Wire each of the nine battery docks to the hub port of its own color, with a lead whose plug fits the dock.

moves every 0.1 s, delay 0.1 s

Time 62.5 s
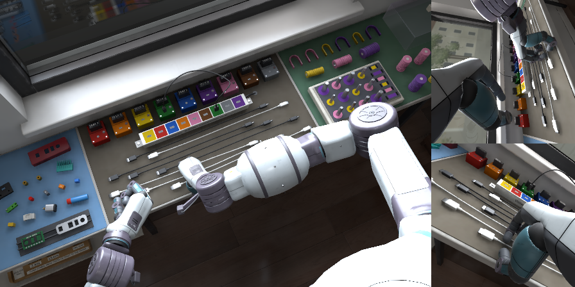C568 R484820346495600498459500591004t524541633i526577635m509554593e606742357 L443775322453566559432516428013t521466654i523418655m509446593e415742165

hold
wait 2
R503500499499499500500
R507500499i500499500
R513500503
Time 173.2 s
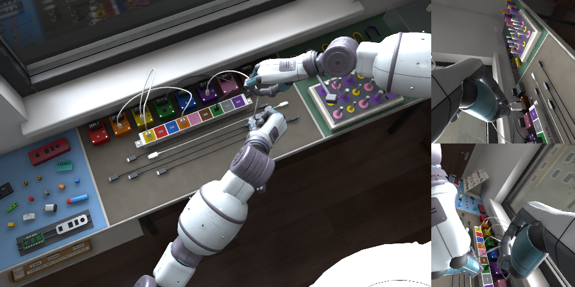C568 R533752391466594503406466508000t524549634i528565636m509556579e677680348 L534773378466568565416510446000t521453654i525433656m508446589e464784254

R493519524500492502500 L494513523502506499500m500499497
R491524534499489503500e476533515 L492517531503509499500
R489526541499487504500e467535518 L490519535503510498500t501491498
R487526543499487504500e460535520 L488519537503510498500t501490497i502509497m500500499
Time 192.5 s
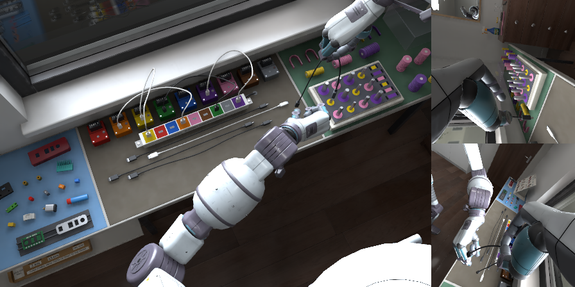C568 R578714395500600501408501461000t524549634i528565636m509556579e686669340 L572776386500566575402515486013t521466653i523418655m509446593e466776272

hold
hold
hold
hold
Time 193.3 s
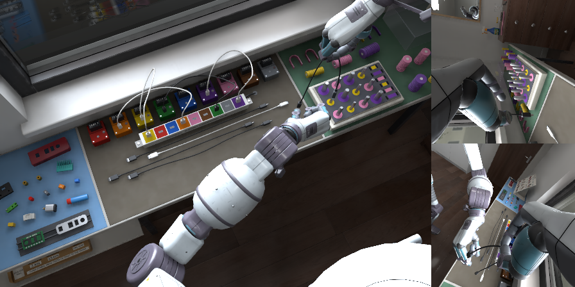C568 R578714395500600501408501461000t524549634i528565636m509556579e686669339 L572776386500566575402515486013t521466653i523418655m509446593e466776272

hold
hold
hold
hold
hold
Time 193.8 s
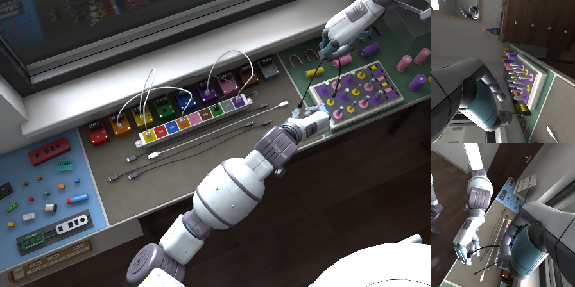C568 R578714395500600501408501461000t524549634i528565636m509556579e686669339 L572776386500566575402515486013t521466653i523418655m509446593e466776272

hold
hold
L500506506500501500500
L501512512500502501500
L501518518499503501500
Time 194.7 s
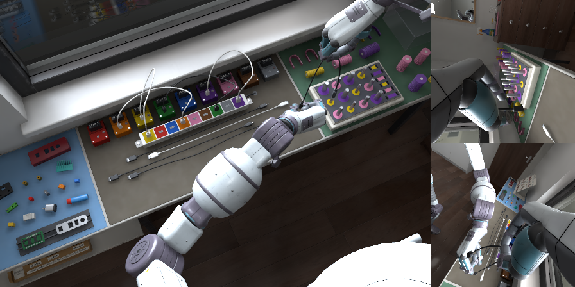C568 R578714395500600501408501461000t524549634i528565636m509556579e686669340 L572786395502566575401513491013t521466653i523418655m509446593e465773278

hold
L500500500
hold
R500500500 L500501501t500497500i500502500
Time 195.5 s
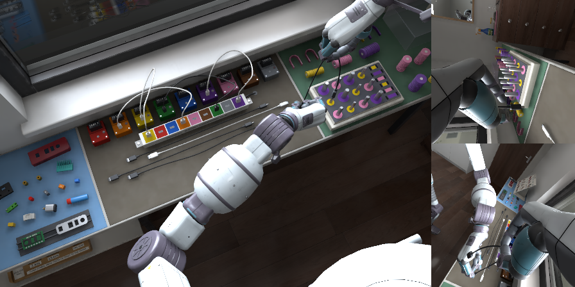C568 R578714395500600501408501461000t524549634i528565636m509556579e686669339 L574788398502567575401513492005t521460653i523423655m509446593e467771280

L500502506500500500500t500495500i501506500
L500501502t500495500i501506500
L500500501t500495500i501506500
Lt500495500i501506500
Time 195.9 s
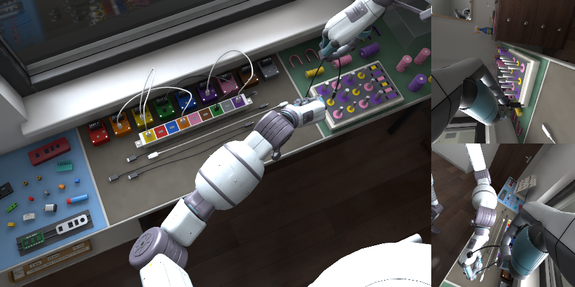C568 R578714395500600501408501461000t524549634i528565636m509556579e686669339 L574789400502567574401512492000t522455653i525430655m509446593e468771282

Lt500497500i500503500
Lt500495498i500506498m500500499
Lt500492497i501509497m500501496
Lt500490497i501508497
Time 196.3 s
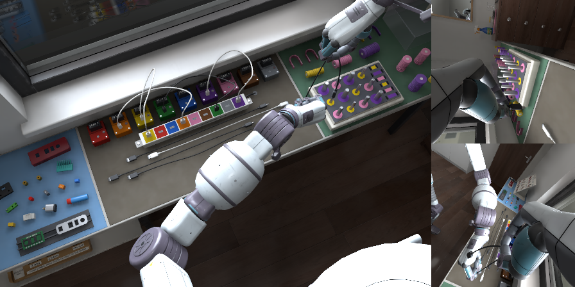C568 R578714395500600501408501461000t524549634i528565636m509556579e686669339 L574789400502567574401512492000t521455654i525434655m509446593e468770282

Lt500488497i501507498m500500496
R497501500 L495500499m500500496
R489503499499500501500 L485498496500499500500m500500496
R479506498 L472496492500498500500m500500496
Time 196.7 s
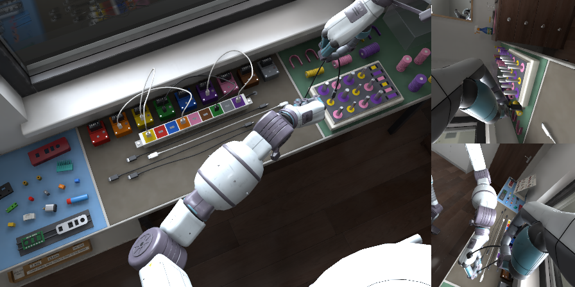C568 R577714395500600500408500461000t524549634i528565636m509556579e686669340 L573789400502567574401512491000t521454654i525435655m509446587e467770282

R470507498499500502500 L459495488501497500500m500500496
R463507497499500503500e483498515 L451495485501497500500
R462508496499500503500e481497516 L448494484501497500500t500489497m500499497e465499471
R462508496499499503500 L449493485501496500500t501488497i502509497e465497471
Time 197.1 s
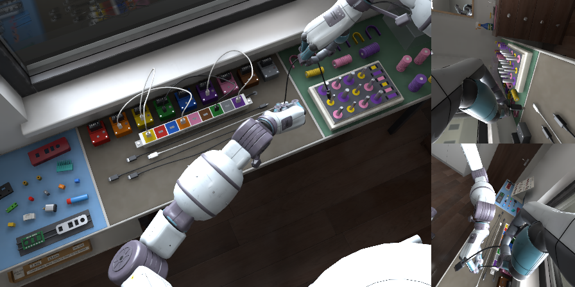C568 R564717394497600498408497461000t524549634i528565636m509556579e681669345 L555787395498566575402512487000t521454654i525434655m509446583e455770274

R463511497499499503500 L450494485501496500500i502510497m500499498e465495472
R463510498499500503500 L449494485501497500500m500499498e464492472
R463510497499500503500 L448494485500497500500t500487497m500499498
R462509496499500503500 L448494485500496500500
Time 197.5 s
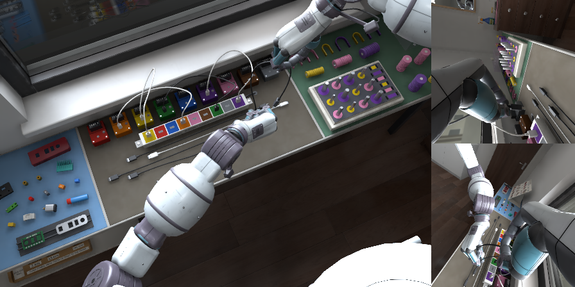C568 R547721393494600497408493460000t524549634i528565636m509556579e671669352 L533784388495565576402513483000t522454654i525434655m509445580e440768261

R462509497499500503500e476502515 L449493485501496500500
R462509497499500503500e475502515 L449493485501496500500
R463509497500499503500e475503514 L449494485501497500500
R463511496499499503500e475506514 L449496485500497500500
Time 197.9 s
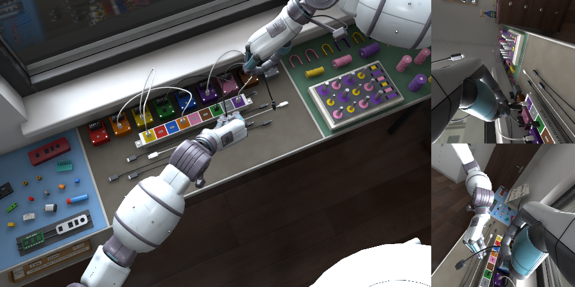C568 R531725391490599495409489460000t524549634i528565636m509556579e661670359 L510781381491564576404513477000t522453655i525433656m509444579e425762248

R462509497499500503500e474505513 L449493485501496500500
R462510497499500503500e473506513 L449494485501496500500
R462508497499500503500e473506512 L448493485501496500500
R463510497499500503500e473508511 L448494484500497500500
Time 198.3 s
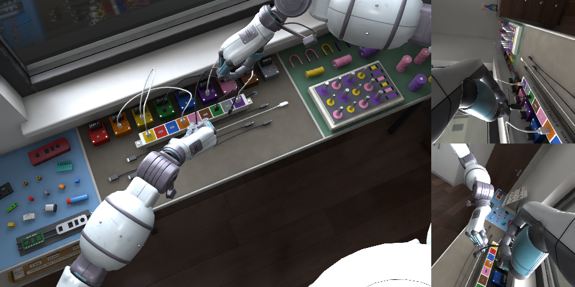C568 R514729390486599493410485459000t524549634i528565636m509556579e649672365 L488779375487563576405513472000t522453655i525433656m509444579e412753234

R463509497499500503500e472508510 L449493485501497500500
R463509497500500504500e472507509 L449493485501496500500
R462510496500499503500e471509509 L449495485501496500500
R462510497499499503500e470510509 L449494485501497500500
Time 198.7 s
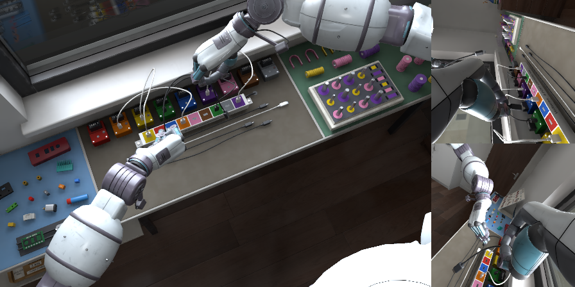C568 R498733388482598492411480459000t524549634i528565636m509556579e636675370 L466776368483562576406514467000t522453655i525433656m509444579e402740221

R462509497499500503500e470509507 L448494485501497500500
R463509498499500503500e470509506 L447493486501496500500
R463508497499500503500e469510505 L448494488500496500500
R463511496499500503500e469512504 L449498494500497500500
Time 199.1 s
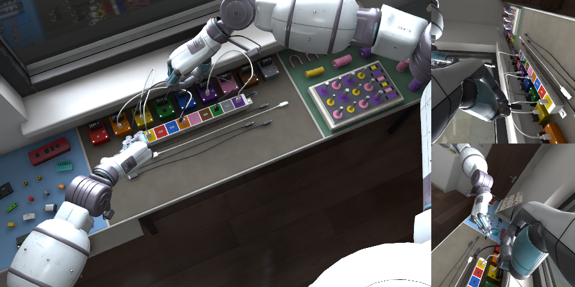C568 R482737387479597489412476459000t524549634i528565636m509556579e623679373 L444773362479561576408514463000t522453655i525433656m509444579e394725209

R463509497500500503500e469511503 L448498507501498500500
R463509498500500503500e469511502 L452503519500498500500
R463511498499500503500e468513501 L458509529
R463510498499500503500e468513500 L464514534
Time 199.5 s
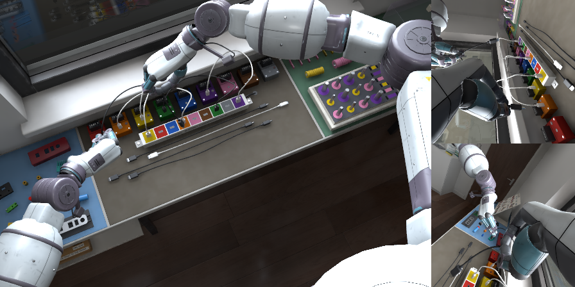C568 R465741386475596488413473459000t524549634i528565636m509556579e609684375 L422774366476561575409514460000t522453655i525433656m509444579e391718207

R465508498499500503500e469511499 L470522532
R468509497499500503500e471512498 L478531525
R469507497500500503500e472511498 L486537517
R472506497500500502500e475510497 L493537510
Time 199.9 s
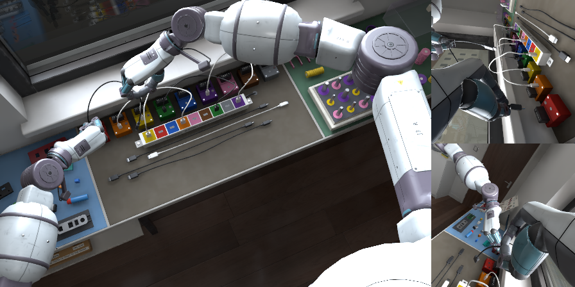C568 R450745385472595486414468459000t524549634i528565636m509556579e595689374 L410784378477562575409515460000t522453655i525433656m509444579e396730218

R478506497500500502500e479509497 L497533505
R485503498e486505498 L499523502
R493501500500500501500e493502499 L501510501
L501504499
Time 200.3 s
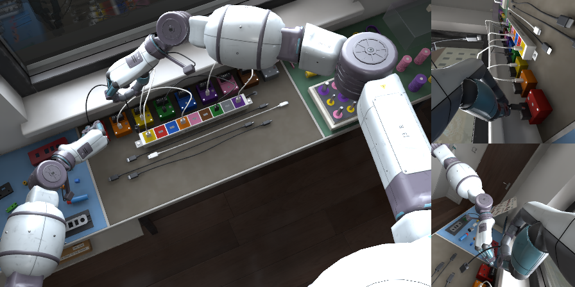C568 R442747384470594486415467459000t524549634i528565636m509556579e586693373 L409796381476561575410514460000t522453655i525433656m509444579e401739222

R501500500
hold
hold
hold
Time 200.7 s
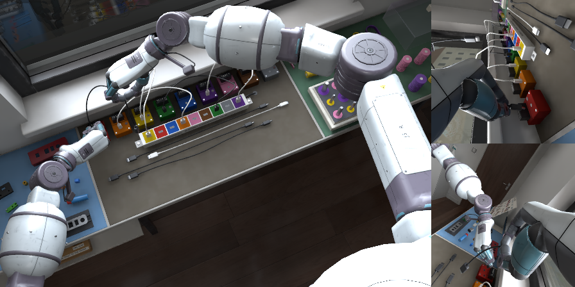C568 R442747384470594485415466459000t524549634i528565636m509556579e585693373 L409797380476561575410514460000t522453655i525433656m509444579e401740222

R500501500
hold
hold
hold
L500500500500500497500
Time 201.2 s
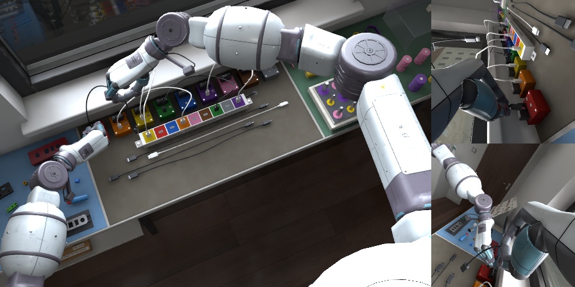C568 R442747384470594486415466459000t524549634i528565636m509556579e585693373 L409797380476561575410514460000t522453655i525433656m509444579e401740222

L500500500499500494500
L499501500499500493500
L499501500499500494500
L499502500499500494500
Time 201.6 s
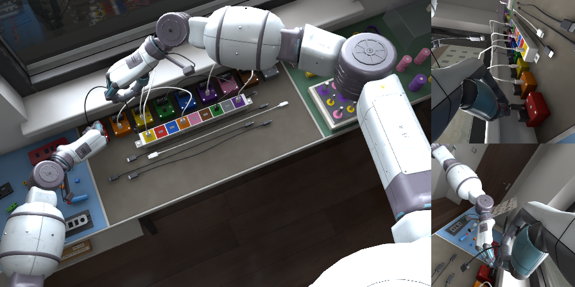C568 R442747384470594486415466459000t524549634i528565636m509556579e585693373 L409797380481564575411521459000t522453655i525433656m509444579e402741222

L499501500499500494500
hold
hold
hold
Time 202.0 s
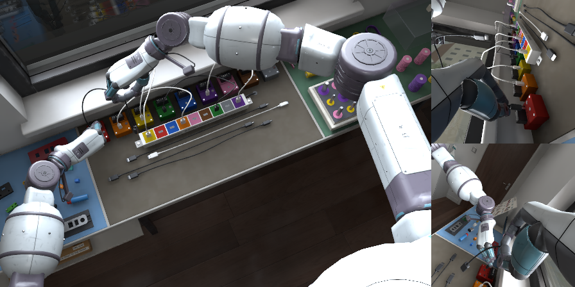C568 R442747384470594486415466459000t524549634i528565636m509556579e585693373 L409797380485566574412526459000t522453655i525433656m509444579e403743223

hold
R500502500 L500504499
R500504500 L500507499499500499500
R499505500 L500507500
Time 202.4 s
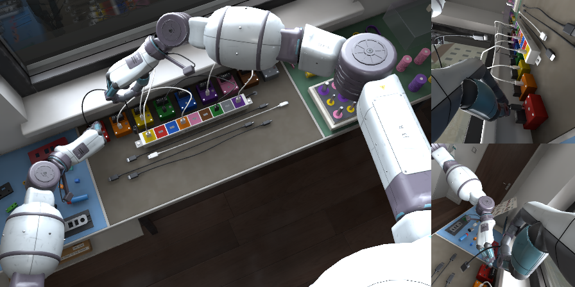C568 R442748384470594486415466459000t524549634i528565636m509556579e585693373 L409798380485566574412526459000t521453655i525433656m509444579e404743223

R499503500 L500505501
R500503500 L500506500
R501504500 L499507499
R500504500 L498507499
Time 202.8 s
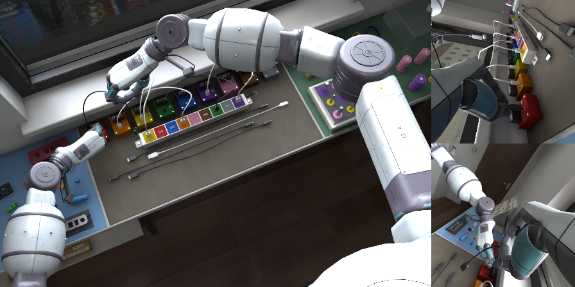C568 R442749384470594486415466459000t524549634i528565636m509556579e585694373 L409801380486567573413526459000t521453655i525433656m509444579e405745224

L498509499
R499501501 L498510500
L498511500
L498512499
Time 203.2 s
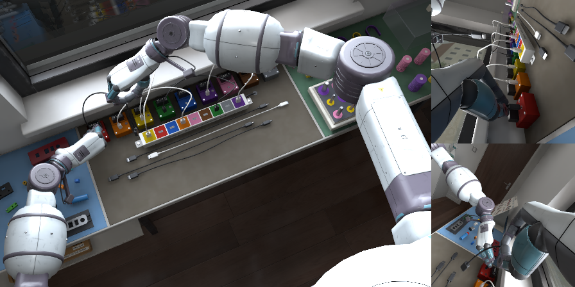C568 R442750383469594486415466459000t524549634i528565636m509556579e585695373 L408802380486566574413526459000t518452654i525433656m509444579e406746224

L499513499
L498514499
L498515499
L497512501
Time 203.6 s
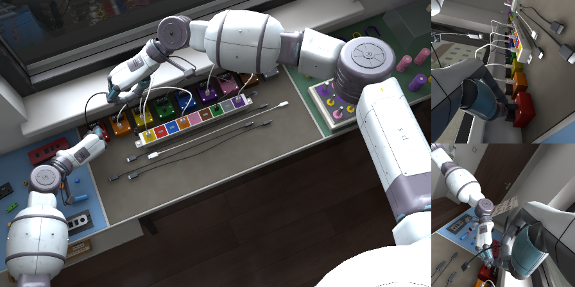C568 R442750383469594485415466459000t524549634i528565636m509556579e585695373 L408804379486566574413527459000t516450654i525431656m509444579e407748224

hold
L497511500
hold
hold
hold
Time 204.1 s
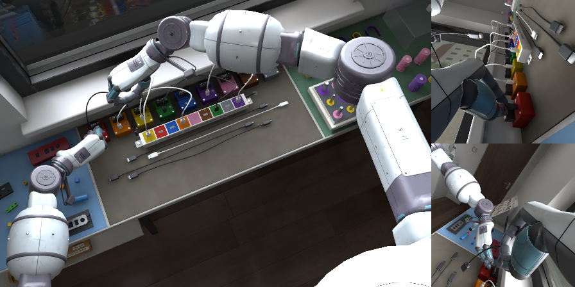C568 R442750383469594485415466459000t524549634i528565636m509556579e585695373 L408804379486566574413527459000t516450653i525431656m509444579e407748224

R498499502
R497499503
R496499503
hold
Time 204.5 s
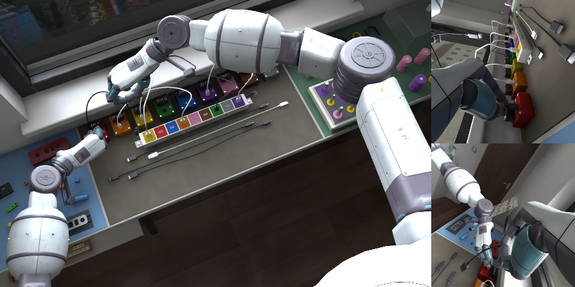C568 R442750384469594486415466459000t524549634i528565636m509556579e585695373 L408804379486566574413527459000t516450653i525431656m509444579e407748224

hold
hold
L499505500
L500500501t506498499i501507498m500501503e496494500
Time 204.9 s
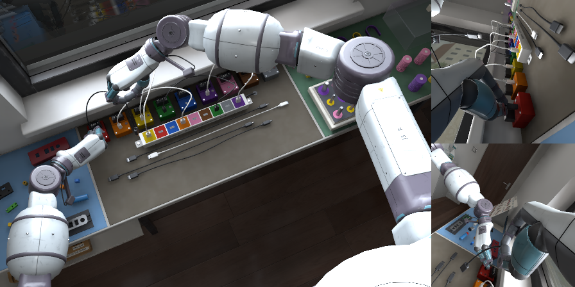C568 R441750384469594486415466459000t524549634i528565636m509556579e584695373 L408804379486566574413527459000t516450653i525431656m509444579e407748224

L500499501t506509500i499492500m500502509e496494500
Lt505515500i498488499m500500510e498496500
L499500499t504514499i498487498m500500508
L500497498t502511499i499488497m500500506
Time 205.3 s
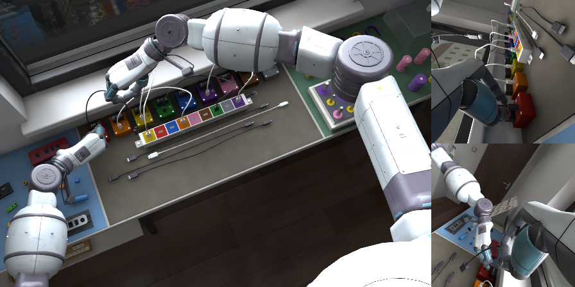C568 R441749384470594486415466459000t524549634i528565636m509556579e584695373 L408804380486567573413526459004t521460653i524425657m509445588e406747224

L502492492t500504500i499494499
L504487484
L506481477t500499501
L510476472500500501500t500499500i500501500e485476469
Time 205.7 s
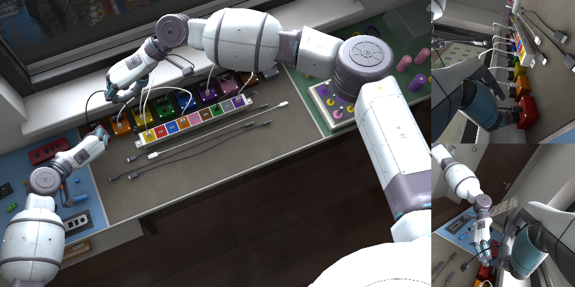C568 R441749384469594486415466459000t524549634i528565636m509556579e584695373 L409799375485567573413526459015t521467653i523417655m509446593e404744220

R502502495500503500500 L514473467500501502500e483468466
R504502490500505500500 L517471464500501503500
R506502485500508500500 L520469464499501503500
R507503479500511500500e520481505 L521470464499501503500
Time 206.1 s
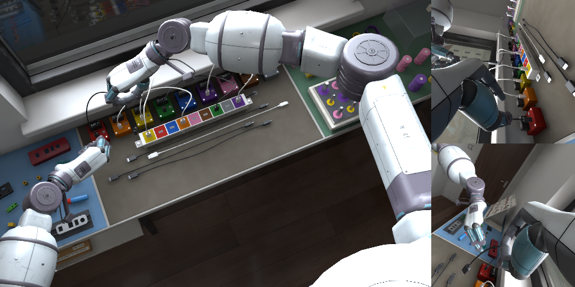C568 R442749382469594487413466463000t524549634i528565636m509556579e587694373 L415786361483566573412523459014t522466653i523418655m509446593e397731206

R508503476500512500500e520471505 L522471465499501503500
R508502475500512500500e515462504 L524472465499500503500
R508503474500513500500 L528474467499500502500
R507503473499513500500 L532477469500501501500
